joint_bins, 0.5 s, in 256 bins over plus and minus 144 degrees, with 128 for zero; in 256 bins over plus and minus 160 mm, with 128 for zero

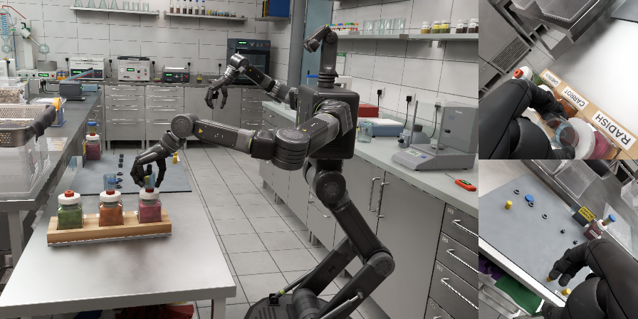R joints 81 80 -51 119 -92 83 -155, 399 -338 303, 0 0 -100, 97 25 0, 30, tips 15 25 125, 24 69 126, 6 69 125, -10 40 66, -21 39 60. L joints 75 54 -66 76 72 -59 15, 617 358 162, 4 -7 -100, -99 11 -5, 29, tips 14 -23 124, 24 -66 126, 6 -67 125, -10 -42 58, -21 -41 52. Torso joints 337. Base. Camera 455 1611 585, -8 -96 -26, -100 7 5

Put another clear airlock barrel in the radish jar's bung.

128 128 128 128 128 128 128 80 128 128 128 128 128 128 128 128 128 128 128 128 128 128 128 128 128 128 128 128 128 128 110 128 139 129 129 116 129 128 120 128 128 129 129 128 129 129 128 128 128 128
